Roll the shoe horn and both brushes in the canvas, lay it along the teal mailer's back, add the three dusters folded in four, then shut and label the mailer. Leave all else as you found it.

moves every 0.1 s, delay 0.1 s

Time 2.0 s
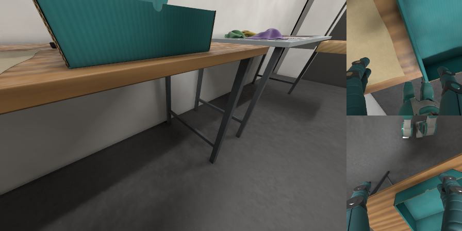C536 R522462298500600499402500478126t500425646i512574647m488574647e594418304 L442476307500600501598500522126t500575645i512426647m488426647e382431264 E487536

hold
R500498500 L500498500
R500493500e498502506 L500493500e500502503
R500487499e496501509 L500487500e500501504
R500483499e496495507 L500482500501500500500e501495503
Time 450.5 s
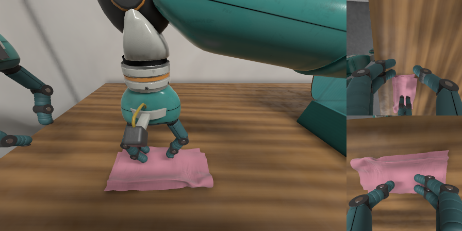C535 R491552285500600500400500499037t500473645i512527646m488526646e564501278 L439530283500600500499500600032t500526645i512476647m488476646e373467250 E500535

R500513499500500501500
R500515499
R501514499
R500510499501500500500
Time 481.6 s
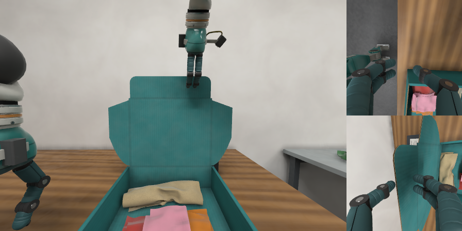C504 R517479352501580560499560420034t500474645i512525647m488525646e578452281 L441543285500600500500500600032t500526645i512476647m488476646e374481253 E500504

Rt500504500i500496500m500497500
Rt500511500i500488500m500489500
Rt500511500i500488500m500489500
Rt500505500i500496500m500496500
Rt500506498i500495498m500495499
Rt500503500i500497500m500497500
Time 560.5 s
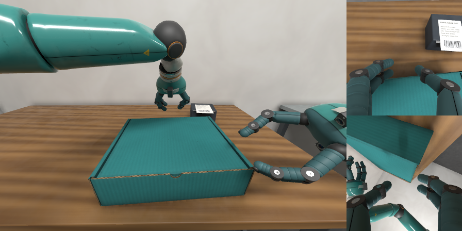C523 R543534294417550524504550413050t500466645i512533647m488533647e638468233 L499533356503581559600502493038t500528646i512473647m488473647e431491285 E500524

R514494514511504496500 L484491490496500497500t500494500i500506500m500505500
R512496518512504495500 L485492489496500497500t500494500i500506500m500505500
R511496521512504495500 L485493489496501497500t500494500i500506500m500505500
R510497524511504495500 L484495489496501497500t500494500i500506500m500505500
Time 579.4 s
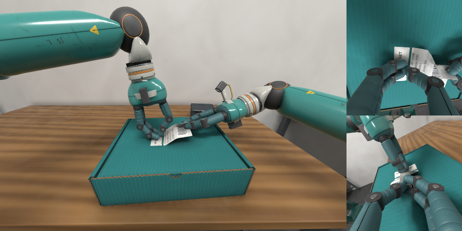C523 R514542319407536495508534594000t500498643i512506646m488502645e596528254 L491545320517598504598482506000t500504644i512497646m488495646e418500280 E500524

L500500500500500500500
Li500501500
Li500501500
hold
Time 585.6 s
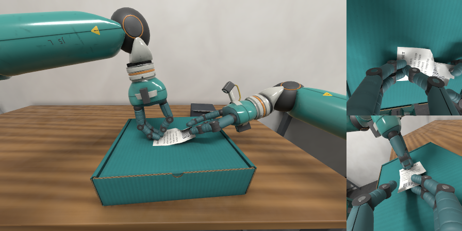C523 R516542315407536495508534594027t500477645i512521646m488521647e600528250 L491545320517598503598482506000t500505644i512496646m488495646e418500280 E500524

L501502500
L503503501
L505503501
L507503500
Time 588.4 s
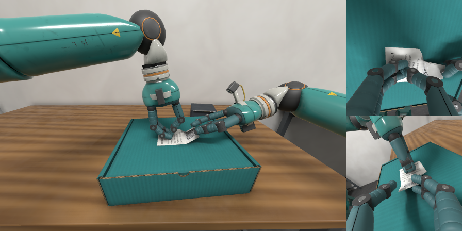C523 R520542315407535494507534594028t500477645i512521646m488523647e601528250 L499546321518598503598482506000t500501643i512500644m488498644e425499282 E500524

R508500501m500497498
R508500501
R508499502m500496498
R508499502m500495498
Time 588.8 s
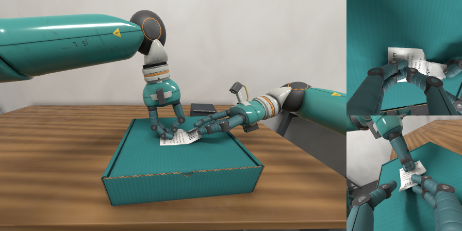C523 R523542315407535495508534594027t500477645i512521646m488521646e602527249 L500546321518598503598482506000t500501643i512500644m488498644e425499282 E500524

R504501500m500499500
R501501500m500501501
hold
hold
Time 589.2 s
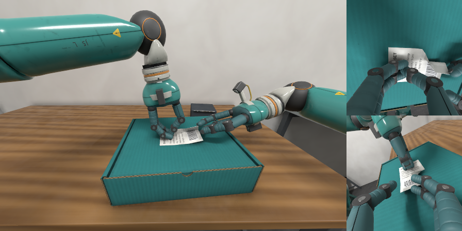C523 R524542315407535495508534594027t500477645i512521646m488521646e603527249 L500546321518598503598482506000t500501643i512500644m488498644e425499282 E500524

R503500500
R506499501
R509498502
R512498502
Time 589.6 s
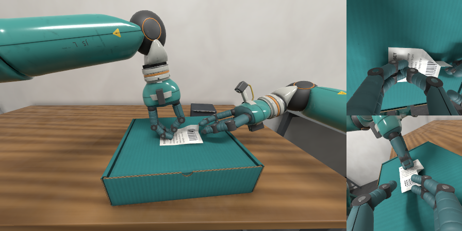C523 R526541316407535495508534594027t500477645i512521646m488521646e604527249 L500546321518598503598482506000t500501643i512500644m488498644e425499282 E500524

R514498502
R513498502
R510498501
R507499501
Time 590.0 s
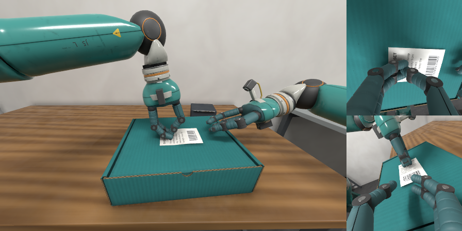C523 R532540316407535495508534594027t500477645i512521646m488521646e606525248 L500546321518598503598482506000t500501643i512500644m488498644e425499282 E500524

hold
hold
hold
hold
R506497500t500496500i500505500m500505500
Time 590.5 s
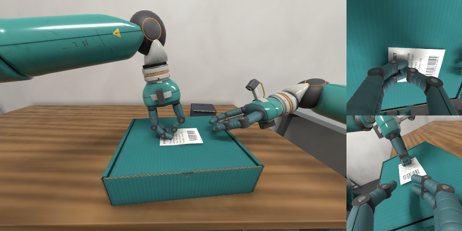C523 R533540316407536495508534594027t500477645i512521646m488521646e606525248 L500546321518598503598482506000t500501643i512500644m488498644e425499282 E500524

R513493501t500487500i500513500m500513500
R520490501t500481500i500519500m500519500
R524488500i500516500m500516500
R526488499
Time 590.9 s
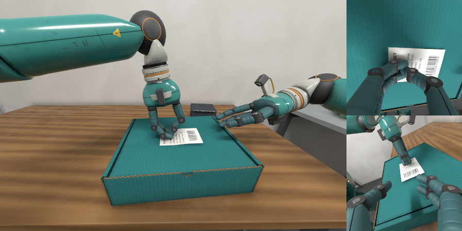C523 R541536316407536495508534594058t500461646i512537647m488537646e610522247 L500546321518598503598482506000t500501643i512500644m488498644e425499282 E500524

R526488498
R525488496
R526488493
R525489490
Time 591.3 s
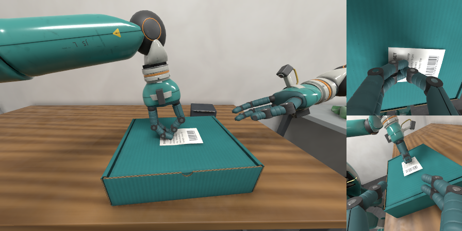C523 R552531314407536495508534594065t500458645i512541647m488541646e616519244 L500546321518598503598482506000t500501643i512500644m488498644e425499282 E500524

R524489488
R524489485
R524489484
R519492486
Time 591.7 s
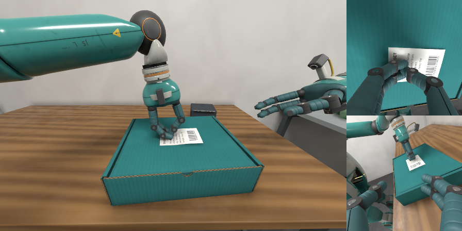C523 R563526307407536495508534594065t500458645i512541647m488541646e622516237 L500546321518598503598482506000t500501643i512500644m488498644e425499282 E500524

R513495490
R507497495 L499505499
hold
L498504499
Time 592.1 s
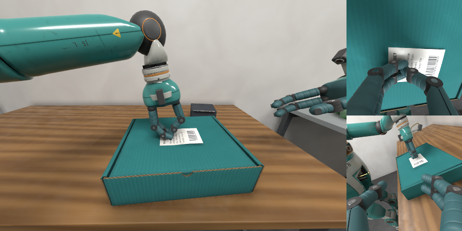C523 R566524305407536495508534594065t500458645i512541647m488541646e624515235 L500546321518598503598482506000t500501643i512500644m488498644e425500282 E500524

hold
L499504500
L502505500
L506504500
L509504500
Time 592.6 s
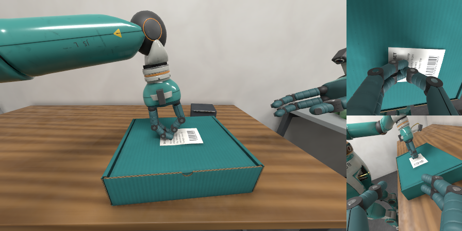C523 R566524305407536494508534594065t500458645i512541647m488541646e624515235 L500546321518598503598482506000t500500642i512500644m488498644e425499283 E500524

L510503500
L510503500
L510503500
L510502500
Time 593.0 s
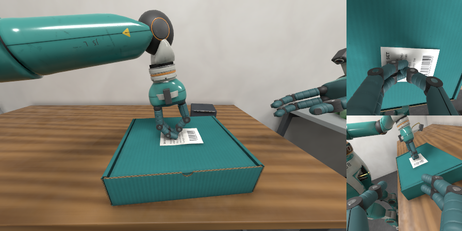C523 R566524305407536494508534594065t500458645i512541647m488541646e624515235 L504545321517598503598482506000t500500642i512500644m488498644e429499283 E500524

L510502500
L510502500
R500500500 L509501500
L509502500
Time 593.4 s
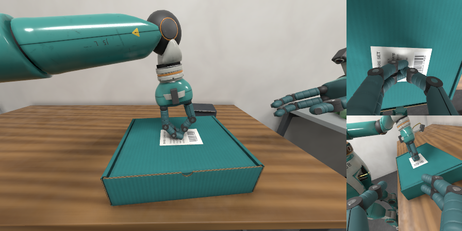C523 R566524305407536494508534594065t500458645i512541647m488541646e624514235 L508546321517598503598482506000t500500642i512500645m488498644e432499284 E500524

L509502500
L509502500
L510502500
L509502500t500484491i500513493m500511494
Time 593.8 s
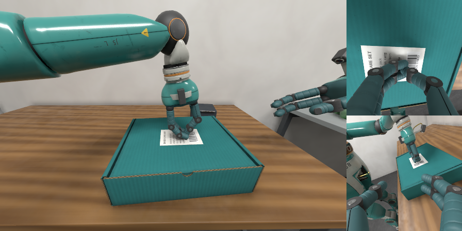C523 R566524305407536494508534594065t500458645i512541647m488541646e624515235 L512546321518598503598482506000t500500642i512500645m488498644e436498284 E500524

L509502501t500491495i500507497m500505497
L509502501t500497498i500502499m500500499
L509503500t500489494i500508496m500506497
L509503500t500482488i500515492m500513493
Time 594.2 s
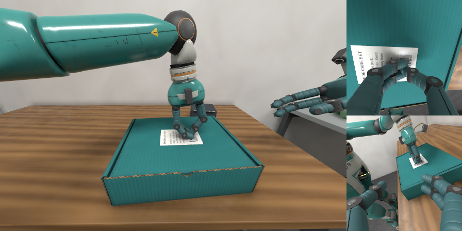C523 R566524305407536494508534594065t500458645i512541647m488541646e624515235 L515546321517598503598482506000t500502643i512498645m488497644e439498285 E500524

L510502500
L510502500t500482489m500513493
L509502501
L505502504m500513494
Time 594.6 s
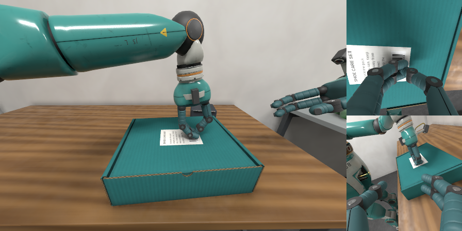C523 R566524305407536494508534594065t500458645i512541647m488541646e624515235 L519546321517598503598482506000t500500642i512499644m488498644e443497285 E500524

L502502507t500486491i500512494m500510495
L500502509t500484490i500514493m500512494
L500503509t500483490m500513494
L499503510
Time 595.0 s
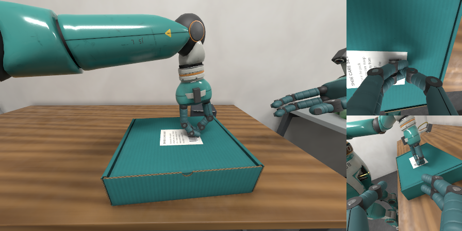C523 R566524305407536494508534594065t500458645i512541647m488541646e624515235 L519546324518598503598482506000t500500642i512500644m488498644e445496285 E500524

L498503510
L496503506
L492504502
L490504501
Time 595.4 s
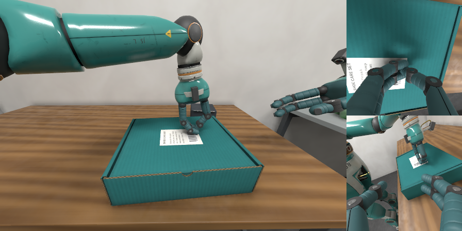C523 R566524305407536494508534594065t500458645i512541647m488541646e624515235 L518546327518598503598482506000t500500643i512500644m488498644e445495285 E500524

L489505501m500512494
L489505500t500483490
L488506500
L488506500m500511494
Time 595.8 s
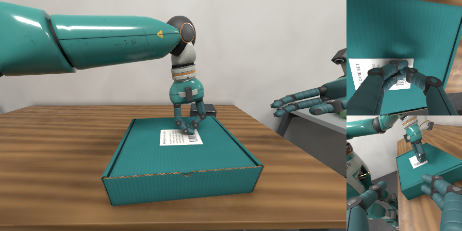C523 R567521307407536493506534594065t500458645i512541647m488541646e625511237 L514542328518598503598481507000t500500643i512500645m488498644e441493286 E500524

L488506500t500484490
L488506500i500513493
L487506500
L487506499t500483490i500514493
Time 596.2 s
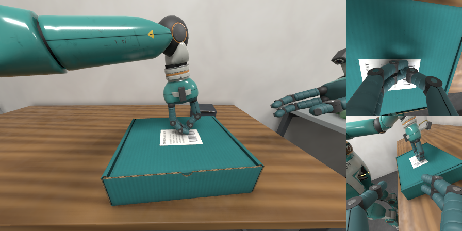C523 R566524305407536494508535594065t500458645i512541647m488541646e624515235 L510546327518598503598481506000t500500643i512500645m488498644e437496285 E500524

L488506499t500483489m500512493
L488506500
L488506500t500483490i500513493m500511494
L488506500t500483489i500514492m500512493
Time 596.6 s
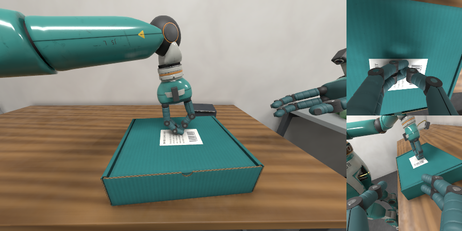C523 R566524305407536494508534594065t500458645i512541647m488541646e624515235 L507546326518598503598481506000t500500643i512500645m488498644e433497285 E500524

L487506499t500482489
L488506499
L488506499
L487506500
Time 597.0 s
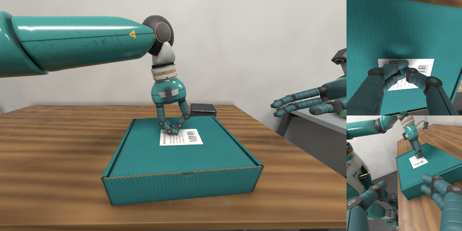C523 R566524305407536494508534594065t500458645i512541647m488541646e624515235 L503546326518598503598481506000t500500643i512500644m488498644e431497284 E500524

L488506500
L488506500
L487506499
L487506499
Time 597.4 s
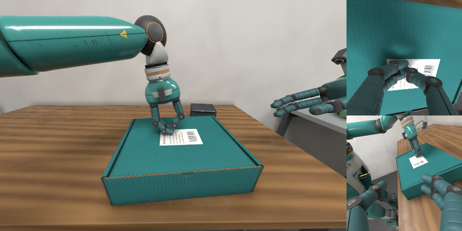C523 R566524305407536494508534594065t500458645i512541647m488541646e624515235 L499546326518598503598481506000t500500643i512500644m488498644e426497283 E500524

L488507499
L488507500
L488506500
hold
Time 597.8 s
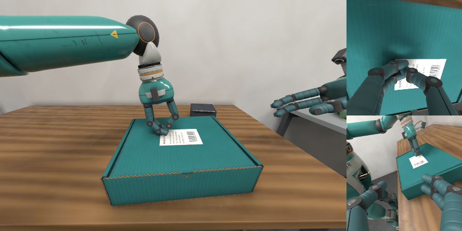C523 R566521307407536493506534594065t500458645i512541647m488541646e625511237 L495542327518598504598481507000t500500643i512500644m488498644e424494283 E500524

hold
hold
L496506500
hold
L496505500
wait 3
L497505502
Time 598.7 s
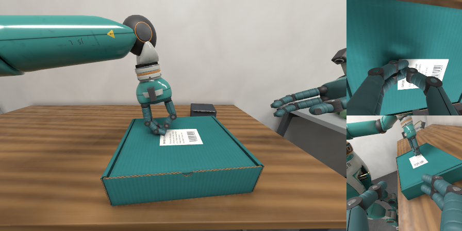C523 R566524305407536494508534594065t500458645i512541647m488541646e624515235 L494545326518598503598482506000t500500643i512500644m488498644e422497283 E500524

L496504506
L496504510
L497504511
L501504509
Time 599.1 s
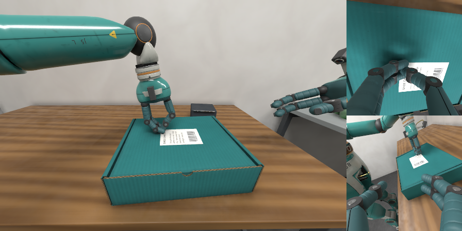C523 R566524305407536494508534594065t500458645i512541647m488541646e624515235 L494545329518598503598482506000t500500642i512500645m488498644e424496283 E500524

L506504505
L510503502
L512502501
L512502500
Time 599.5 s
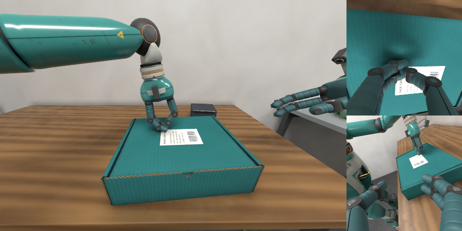C523 R566524305407536494508534594065t500458645i512541647m488541646e624515235 L497545330517598503598482506000t500499642i512499645m488498644e427496284 E500524

L513502500
L512502500
L512502500
L512502501
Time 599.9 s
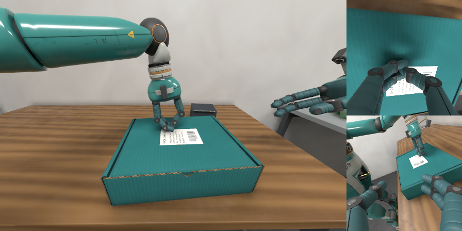C523 R566524305407536494508534594065t500458645i512541647m488541646e624515235 L502545330517598503598482506000t500499642i512499645m488498644e432495285 E500524

L512501501
L513501500
L512502500
L512502500
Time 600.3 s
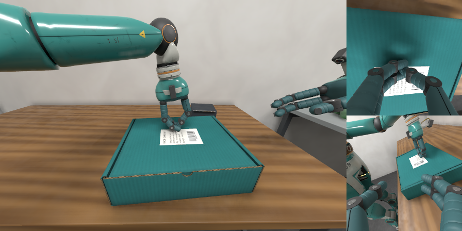C523 R566524305407536494508534594065t500458645i512541647m488541646e624514235 L507545331517598503598482506000t500499642i512499645m488498644e436494285 E500524

L512501501
L512501501
L512502501t500484490
L511502501
